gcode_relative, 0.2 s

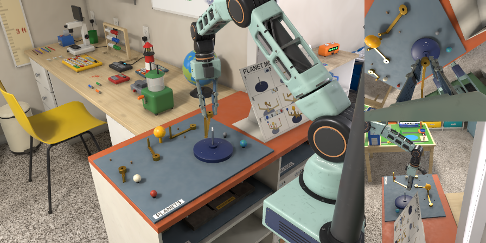R 555 -69 169, -16 7 -99, -43 -90 0, 27. Camera -286 645 747, 71 -50 -49, -60 -79 -7

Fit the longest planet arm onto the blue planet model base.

G91 G1 X-1.9 Y6.2 Z-7.4 A0.2 B0.1 C-2.5 S16.0
